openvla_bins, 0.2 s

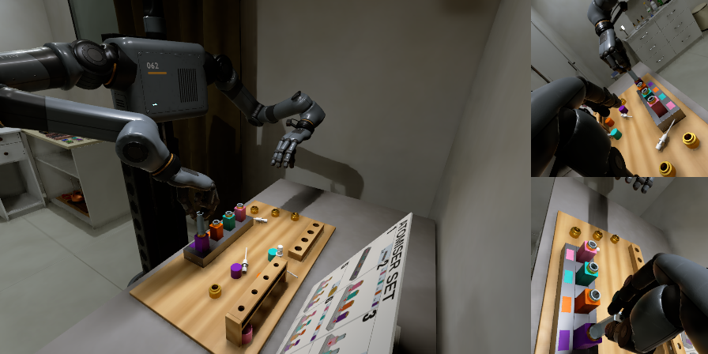R -165 87 641, 0 92 39, 88 -19 44, 7, tips 17 34 123, 24 57 124, 6 59 124, -14 43 56. L 65 -45 880, -21 97 11, 50 2 86, 96, tips 17 13 122, 29 -106 123, 6 -107 125, -18 -107 121. Camera 493, 4 -91 -40

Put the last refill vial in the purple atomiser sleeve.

128 141 134 128 128 128 0 128 128 128 128 128 128 128 128 128 128 128 128 128 128 128 128 128 128 255 128 128 128 128 128 128 128 128 128 128 128 128
